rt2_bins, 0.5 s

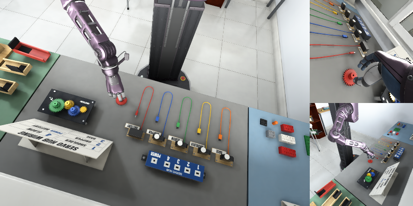R 402 -273 61, 0 0 -100, 94 34 0, 27, tips 12 19 105, 20 59 105, 5 59 105, -8 34 56, -18 33 50. Base. Camera 738 -173 705, -42 8 -90, 0 100 9

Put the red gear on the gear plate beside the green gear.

0 129 127 119 128 128 129 167 128 128 128 128 128 128 128 128 128 128 128 128 128 128 128 128 128 128
